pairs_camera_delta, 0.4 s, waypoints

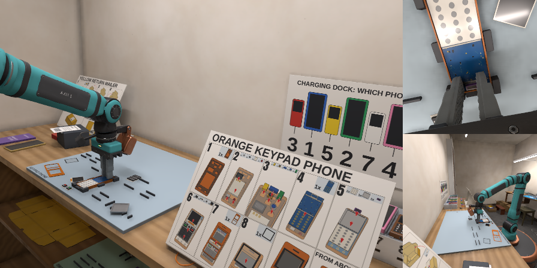R -322 136 1115, -5 96 28, -76 -22 61, 17. Base. Camera 496, 5 -96 -28

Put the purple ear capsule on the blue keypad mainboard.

position x=+1 y=-12 z=-4 rotation rx=+0.1 ry=+0.0 rz=+0.0 | base forward=+0 left=+0 turn_left=+0.0
